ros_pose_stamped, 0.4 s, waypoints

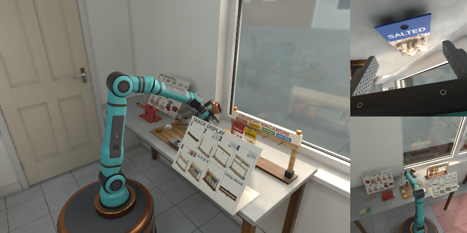R 791 60 56, 53 -46 -71, 65 76 0, 98. Base. Camera 98 -1203 779, 27 87 -42, 95 -31 -2
pose: {position: {x: 0.7913, y: 0.0599, z: 0.0556}, orientation: {x: 0.322, y: 0.866, z: -0.133, w: 0.358}}
gripper: {position: 0.0979}
base: {forward: 0.0000, left: 0.0000, turn_left: 0.000}

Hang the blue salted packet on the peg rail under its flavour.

pose: {position: {x: 0.8050, y: 0.0516, z: 0.0196}, orientation: {x: 0.322, y: 0.866, z: -0.133, w: 0.358}}
